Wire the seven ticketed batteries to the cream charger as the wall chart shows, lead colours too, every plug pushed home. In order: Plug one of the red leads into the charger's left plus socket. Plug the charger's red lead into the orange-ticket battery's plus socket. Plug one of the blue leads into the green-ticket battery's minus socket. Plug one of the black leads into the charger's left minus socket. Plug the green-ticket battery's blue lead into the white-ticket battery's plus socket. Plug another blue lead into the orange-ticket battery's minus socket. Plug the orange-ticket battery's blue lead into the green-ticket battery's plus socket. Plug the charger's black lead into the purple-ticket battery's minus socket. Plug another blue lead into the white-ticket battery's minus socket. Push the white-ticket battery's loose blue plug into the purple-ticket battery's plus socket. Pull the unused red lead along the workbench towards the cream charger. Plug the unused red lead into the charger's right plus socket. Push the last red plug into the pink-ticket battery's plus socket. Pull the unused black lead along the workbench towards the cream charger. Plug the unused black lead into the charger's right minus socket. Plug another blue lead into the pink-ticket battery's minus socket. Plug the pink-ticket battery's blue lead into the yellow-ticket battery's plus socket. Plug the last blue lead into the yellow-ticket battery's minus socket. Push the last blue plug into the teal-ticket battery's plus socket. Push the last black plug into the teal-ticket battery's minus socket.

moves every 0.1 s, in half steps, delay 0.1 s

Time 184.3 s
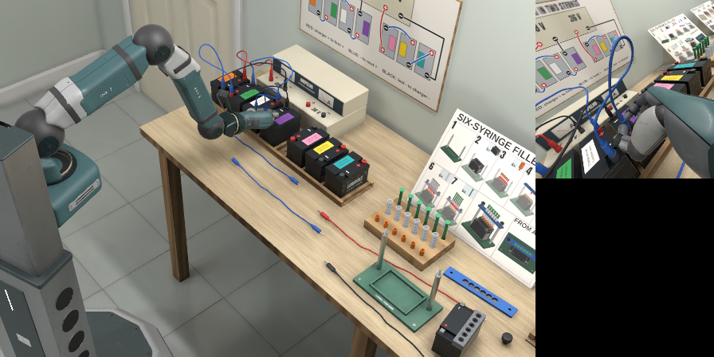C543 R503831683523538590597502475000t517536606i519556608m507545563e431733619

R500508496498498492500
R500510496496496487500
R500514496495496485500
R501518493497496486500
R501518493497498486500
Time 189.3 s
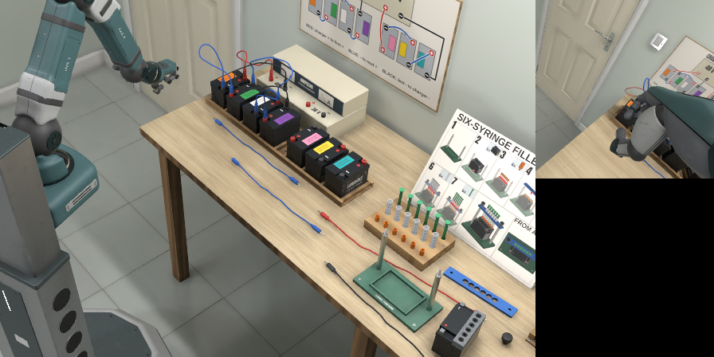C543 R427818694501595530561476575012t518528606i518566607m507543574e392697616

B463501460
R492496493 B453502452
R498500496 B445503443
B440503436
R502500495 B437504434
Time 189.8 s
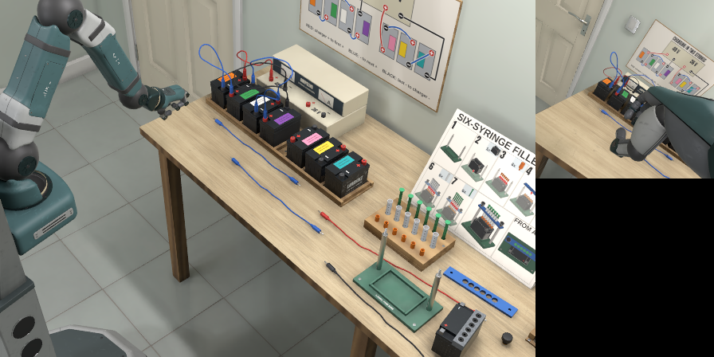C543 R437817658507595529574475563012t518528606i518566607m507543574e388697591

B437504432
B438504434
B441504437
B447503444
B455502454
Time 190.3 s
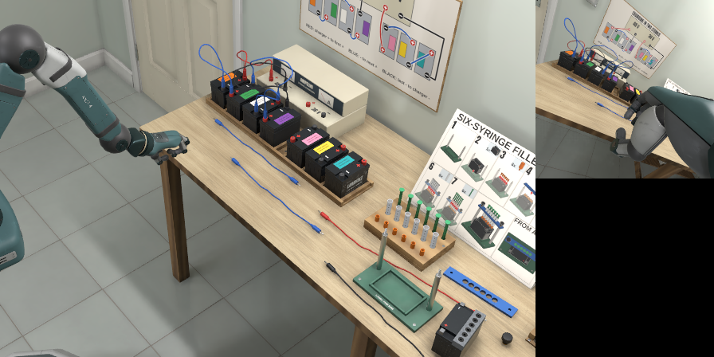C543 R439817608514595527587475542012t518528606i518566607m507543574e375697556

B464502464
R511504490 B475501474
B487501487
R517506480 B499500494
B509500493
